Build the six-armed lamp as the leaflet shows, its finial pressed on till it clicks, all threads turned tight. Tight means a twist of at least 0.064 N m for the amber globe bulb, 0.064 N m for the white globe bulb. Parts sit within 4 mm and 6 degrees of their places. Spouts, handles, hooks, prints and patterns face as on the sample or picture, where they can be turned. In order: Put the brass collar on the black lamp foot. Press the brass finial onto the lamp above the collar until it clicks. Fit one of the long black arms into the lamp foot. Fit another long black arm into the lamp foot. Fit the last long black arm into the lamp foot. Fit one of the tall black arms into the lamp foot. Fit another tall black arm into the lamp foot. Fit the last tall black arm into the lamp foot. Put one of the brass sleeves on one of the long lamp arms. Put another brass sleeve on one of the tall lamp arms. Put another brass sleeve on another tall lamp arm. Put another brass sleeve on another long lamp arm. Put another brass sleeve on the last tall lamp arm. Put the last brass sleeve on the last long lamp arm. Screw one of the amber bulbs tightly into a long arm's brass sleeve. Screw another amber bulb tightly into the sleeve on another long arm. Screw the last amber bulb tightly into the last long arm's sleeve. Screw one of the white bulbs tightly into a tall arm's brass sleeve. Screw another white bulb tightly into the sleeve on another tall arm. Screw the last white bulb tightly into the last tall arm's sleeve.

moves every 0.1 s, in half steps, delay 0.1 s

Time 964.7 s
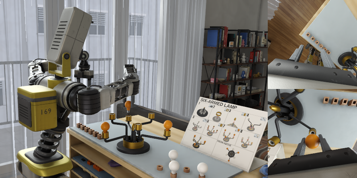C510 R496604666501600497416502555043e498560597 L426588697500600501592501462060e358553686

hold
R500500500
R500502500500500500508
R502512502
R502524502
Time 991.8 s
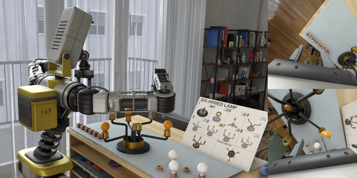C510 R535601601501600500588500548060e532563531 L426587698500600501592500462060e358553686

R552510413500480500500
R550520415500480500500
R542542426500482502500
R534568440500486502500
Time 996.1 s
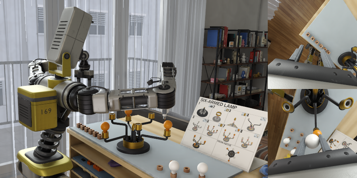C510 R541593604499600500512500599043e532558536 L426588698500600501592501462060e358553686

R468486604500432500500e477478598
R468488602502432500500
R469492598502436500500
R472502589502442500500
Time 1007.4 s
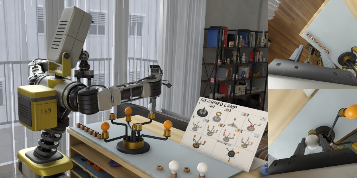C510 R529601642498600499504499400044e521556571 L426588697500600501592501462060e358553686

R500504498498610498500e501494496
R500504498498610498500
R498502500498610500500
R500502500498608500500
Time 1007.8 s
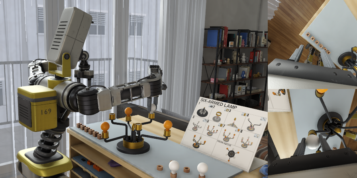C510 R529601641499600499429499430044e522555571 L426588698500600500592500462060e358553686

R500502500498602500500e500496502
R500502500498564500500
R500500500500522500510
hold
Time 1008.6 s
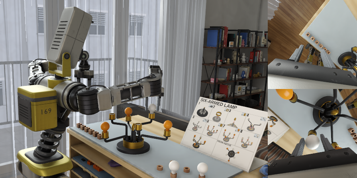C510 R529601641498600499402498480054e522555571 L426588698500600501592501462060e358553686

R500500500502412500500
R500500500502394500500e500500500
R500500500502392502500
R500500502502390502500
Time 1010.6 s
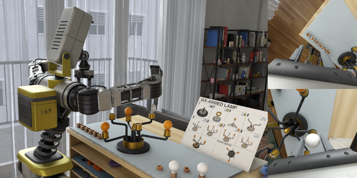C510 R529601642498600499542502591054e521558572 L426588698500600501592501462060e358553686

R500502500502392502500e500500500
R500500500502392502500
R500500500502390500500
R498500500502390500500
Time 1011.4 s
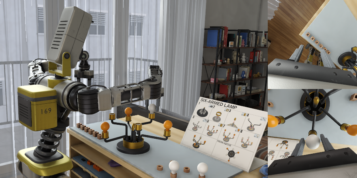C510 R529601641498600499406499535054e522558572 L426588697500600501592501462060e358553686

R500500500502478500500
hold
hold
R500500500500502500488
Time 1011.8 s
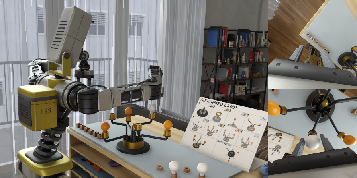C510 R529601641498600499403498526054e522559571 L426588698500600501592501462060e358553686

hold
hold
hold
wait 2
R500500500498546500500
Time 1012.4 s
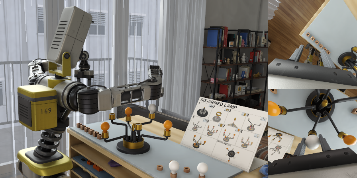C510 R529601641498600499404498526043e522559571 L426588698500600501592501462060e358553686

R500500500498592498500e499492504
R500500500498608498500
R500500500498610498500
R500500500498610500500
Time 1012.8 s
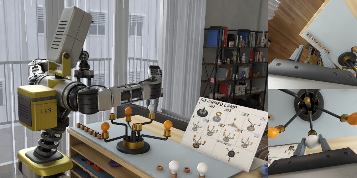C510 R529602641499600499448500586043e522558571 L426588698500600501592501462060e358553686

R500500500498608500500e498492500
R502500500496610497500
R500500500496610497500
R500500500498610500500
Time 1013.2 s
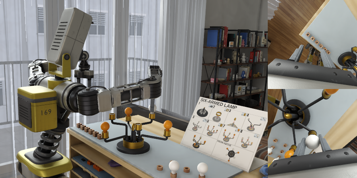C510 R529602642499600499518502598043e521557571 L426588698500600500592500462060e358554686

R500500500498610500500
R500500500498610500500e500496500
R500502500498608500500
R500502500498608500500
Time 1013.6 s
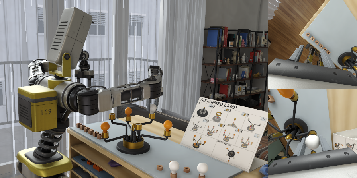C510 R529601642498600499585502552043e521557571 L426588698500600501592500462060e358553686

R498502500496610499500e498494500
R498502500496610499500
R498502498498610500500
R500502498498610500500
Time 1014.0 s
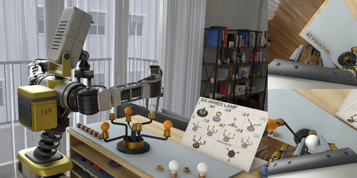C510 R529601642498600499593501462043e521557571 L426588698500600501592501462060e358553686

R500504498498608500500
R500504500498608500500e500496498
R498504500498610500500
R498504500498610500500
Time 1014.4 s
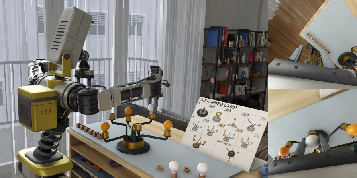C510 R529601642498600499534500406043e522556571 L426588698500600500592501462060e358553686

R500504500498610500500
R500504498498610500500e502496500
R500502498498608498500
R498502500498608498500
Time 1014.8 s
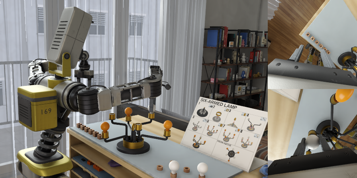C510 R529602642498600499463499407043e522556571 L426588698500600501592501462060e358553686

R498502500498610500500
R500502500498610500500e498492498
R500502500498602500500
R500500500498564500500
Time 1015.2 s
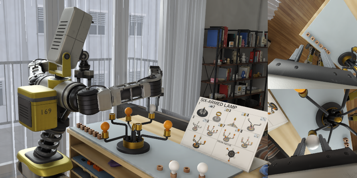C510 R529602641498600499407498464043e522555571 L426588698500600500592501462060e358553686

hold
hold
R500500500500500500500
hold
R500500500500500500510
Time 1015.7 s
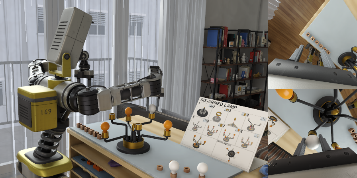C510 R529602642498600499402498482043e521555571 L426588698500600501592500462060e358553686

hold
hold
hold
R500500500500492500500
R500500500500458500500
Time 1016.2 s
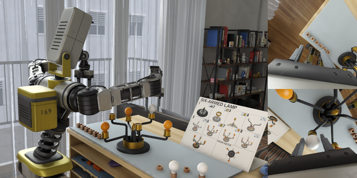C510 R529602642498600499402498481053e521555571 L426588698500600501592501462060e358553686

R500500500502420500500
R500500500502402502500
R500500500502400502500e500500500
R500500500502400500500
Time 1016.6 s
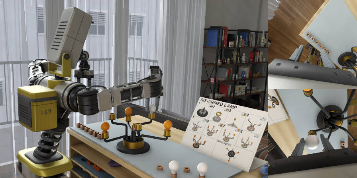C510 R529602642498600499429498429053e521556571 L426588697500600501592501462060e358553686

R500500500502398500500
R500502500502398502500
R500500500502400502500e500500502
R500498500502400500500
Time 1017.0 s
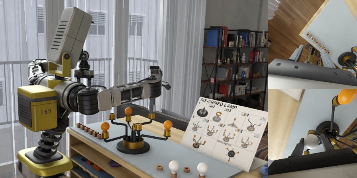C510 R529602642498600499499499400053e522557571 L426588698500600501592501462060e358553686

R500498500502398500500
R500502500502398502500
R500502500502400502500e500500502
R500500500502400500500
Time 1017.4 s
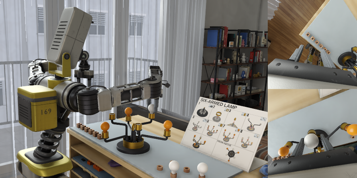C510 R529602642498600499561501421053e522557571 L426588698500600500592500462060e358553686

R500498500502398500500
R500500500502398500500
R500500502502400500500e499496504
R500500500500400500500
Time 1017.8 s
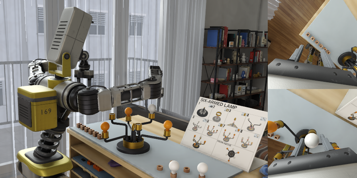C510 R529602642498600499600502496053e522557571 L426588698500600501592501462060e358553686

R500500500502400502500
R500502500502400502500
R500500500502398500500e500500502
R498500500502398500500
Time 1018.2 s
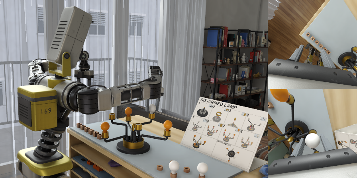C510 R529602642498600499581502558053e522558571 L426588698500600501592501462060e358553686

R500500500502406500500
R500500498500442500500
R500500500500480500500
hold
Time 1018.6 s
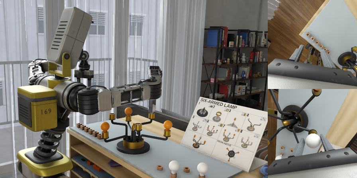C510 R529602641499600499530502595053e522558571 L426588698500600500592500462060e358553686

R500500500
R500500500500500500489
hold
hold
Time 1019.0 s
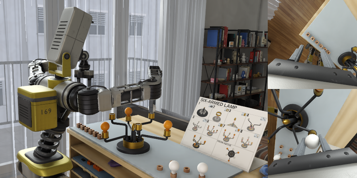C510 R529602642499600499529502596044e522558571 L426588698500600501592501462060e358553686

R500500500500502500497
hold
hold
R500500500500506500500
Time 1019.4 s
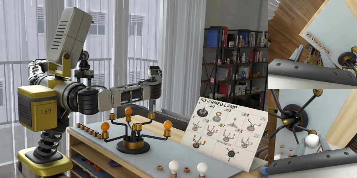C510 R529602642499600499530502595043e522558572 L426588698500600501592501462060e358553686

R500500500500542500500e500492498
R500500500498582500500
R500500500498600500500
R500500500498602498500
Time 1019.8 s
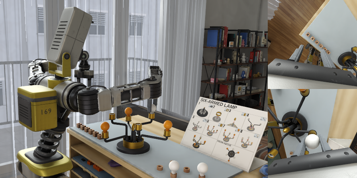C510 R529602642498600499573502569043e521558572 L426588698500600500592501462060e358553686

R500500500498602498500e500498500
R500500500498602500500
R500500500498602500500
R500500500498602500500e500494500
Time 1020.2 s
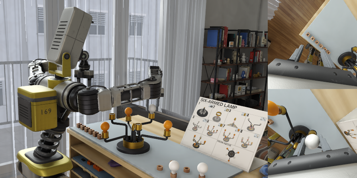C510 R529602642498600499600502508043e521558572 L426588698500600501592501462060e358553686

R500500500498602500500
R500500498498602500500
R498500500498602500500
R498500500498594500500e500496500
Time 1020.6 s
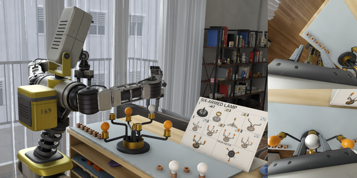C510 R529602641498600499570500429044e522557571 L426588697500600501592501462060e358553686

R500500500500560500500
R500502502500524500500
R498502502
hold
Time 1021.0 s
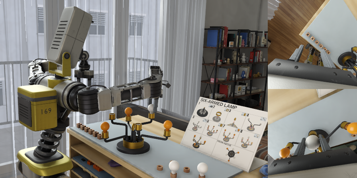C510 R529602642498600499549500413043e522557571 L426588697500600501592501462060e358553686

R498502500500502500510
hold
hold
hold
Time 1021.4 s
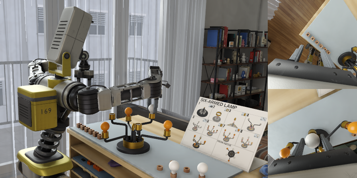C510 R529602642498600499549500413053e522557571 L426588698500600501592501462060e358553686

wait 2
R502480500
R502458500
R501432496500498500500
R500420488500492500500
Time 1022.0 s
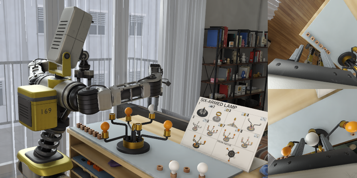C510 R529598642498600499548500413053e521555572 L426588698500600501592501462060e358553686

R505442468500482500500
R511480445500472500500e525490445
R516516422500460500500e539508419
R519536406500452500506
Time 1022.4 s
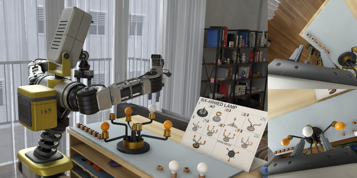C510 R531587632499600499563500422053e525550561 L426588698500600500592500462060e358553686

R520544400500450500500
R520546400500448500500
R519546402500448500500
R519546402500448500500
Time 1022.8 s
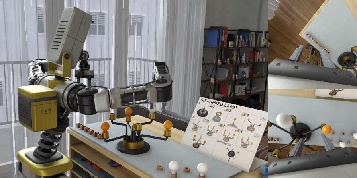C510 R534595613499600499585500448059e531556543 L426588698500600500592500462060e358553686

R520546400500448502500
R520546400500450502500e491518403
R519546402500450500500
R519544402500448500500
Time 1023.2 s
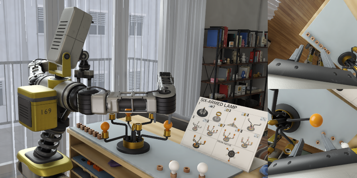C510 R539607588500600499599500489059e530563515 L426588698500600500592500462060e358553686

R519544402500448500500
R519546402500448500500
R517546401500448500500
R519544402500448500500
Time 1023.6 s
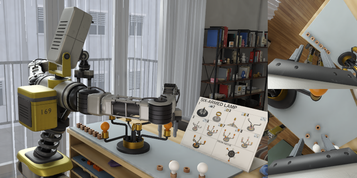C510 R543617566500600500596500528059e521566495 L426588698500600500592500462060e358553686

R519542404500450500500
R516540409500452500500
R513532431498464500500
R509520457498476500500
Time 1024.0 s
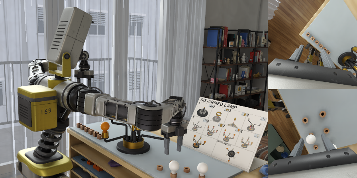C510 R547625548500600500581500558059e513566484 L426588697500600500592500462060e358553686

R505510481
hold
R500500500500500500500
hold
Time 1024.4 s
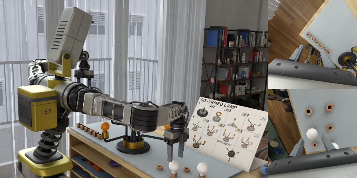C510 R548628542500600500575500567059e510566481 L426588698500600501592501462060e358553686

R500502500
R498512502
R495526503
R495540503
R498548502502500500500
